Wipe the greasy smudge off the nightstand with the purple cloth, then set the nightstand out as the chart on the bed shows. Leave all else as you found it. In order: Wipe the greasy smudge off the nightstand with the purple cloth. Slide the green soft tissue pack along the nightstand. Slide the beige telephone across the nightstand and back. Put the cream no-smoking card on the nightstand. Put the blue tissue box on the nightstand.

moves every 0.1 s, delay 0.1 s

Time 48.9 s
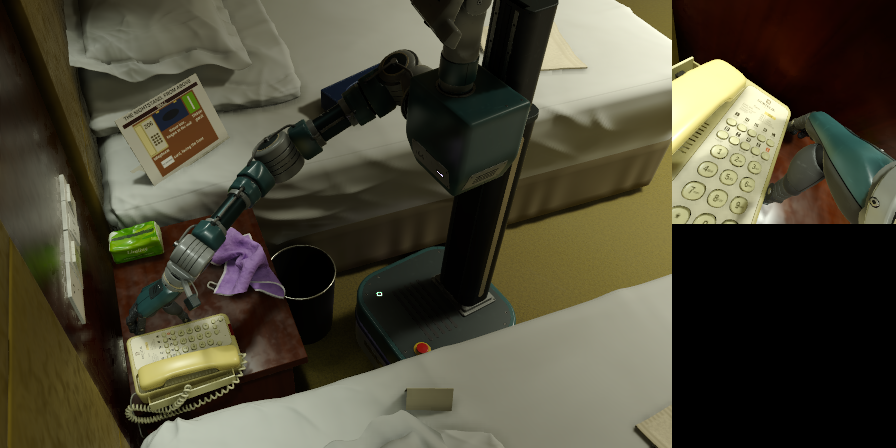C546 R401794452500600500405500469096t515490623i523602626m504604625r488604622l472603603e466736532

Rt503499499i500508497
Rt503500499i500507497
Rt503501500i500505498
Rt502500501i499502499
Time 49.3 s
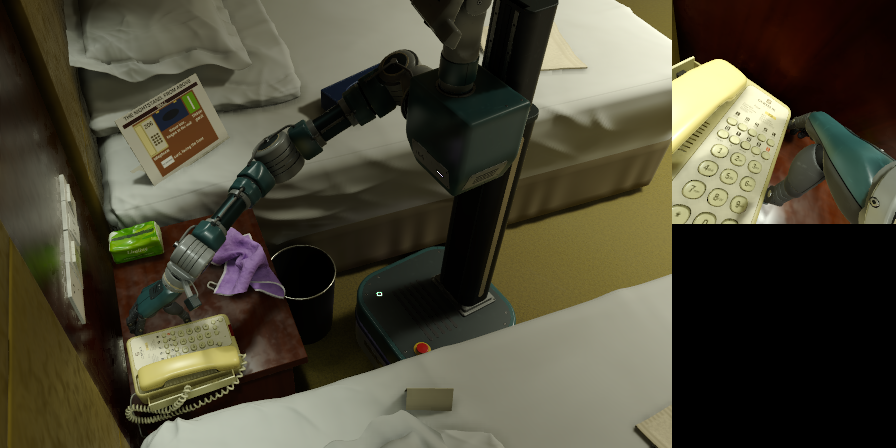C546 R401795452500600500405500469096t516491623i522606624m504604625r488604622l472603603e467736532

Rt500509503i499493503m500496501
Rt500521503i499486504m500492501
Rt500528503i499482504m500491501
Rt500520502i499489502m500496500
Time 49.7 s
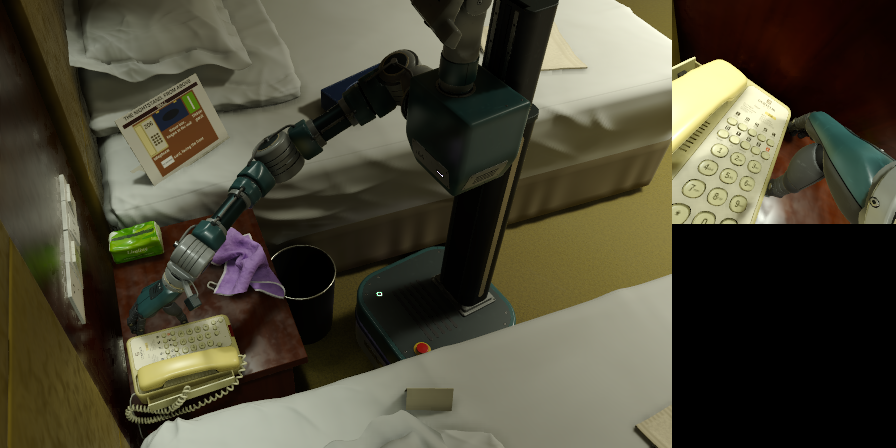C546 R401794451500600500405500469080t515503626i521598627m504599626r488604622l472603603e466736532

Rt500502501i500499500m500501500
Rt500490500i500507499m500504500
Rt500485499i501509498m500505499
Rt500486498i500507498m500504499
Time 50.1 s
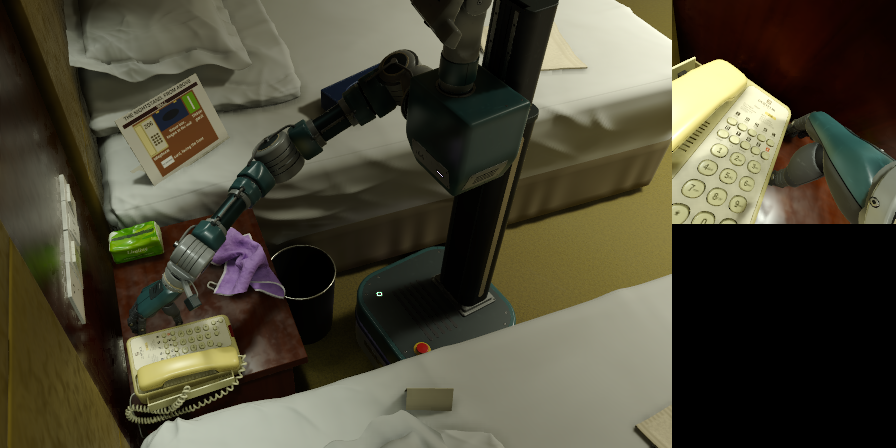C546 R401794451500600500405500469072t515509627i520595627m504599626r488604622l472603603e466735532

Rt500488498i500505498m500503499
Rt500489498i500506499m500501500r500498500l500498501
Rt500490498i501505499m500503500r500501500l500501500
Rr500501500
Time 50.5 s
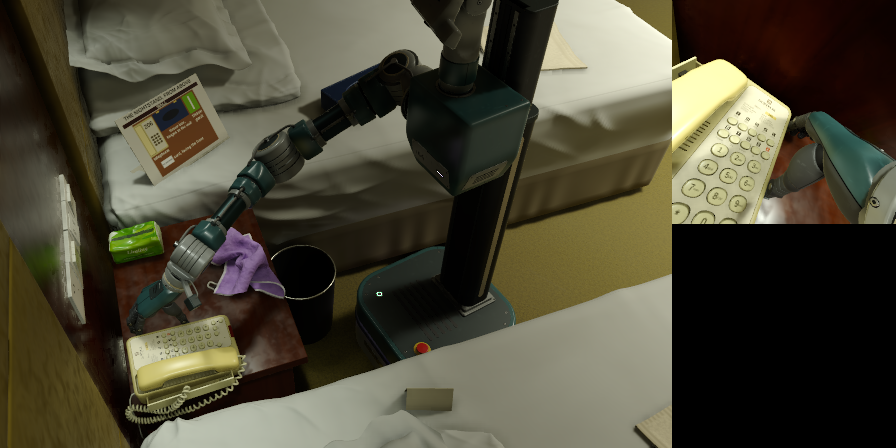C546 R401794452500600500405500469093t515494625i521602625m504602625r488604622l472602604e466735532

Rt500497499
R500497504
R498494509
R497482511
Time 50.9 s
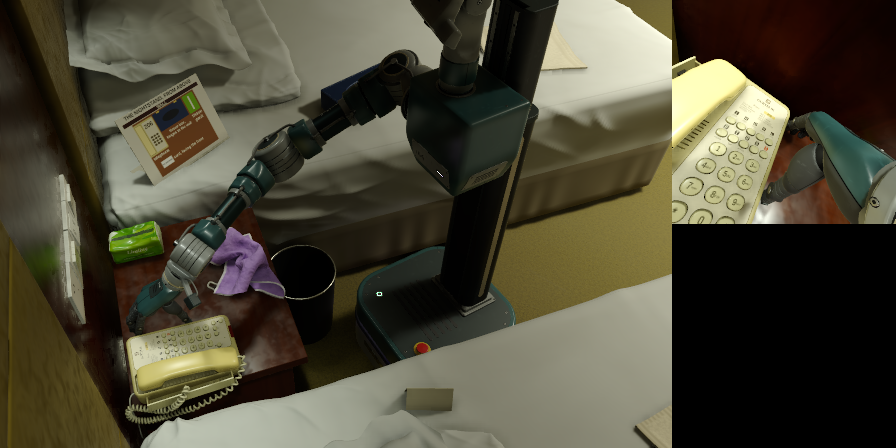C546 R401794453500600500405500469096t515490624i521604625m504604625r487605622l472602604e466736532

R499466508
R509457503500498501500
R522460501500495500500
R533468500500493500500
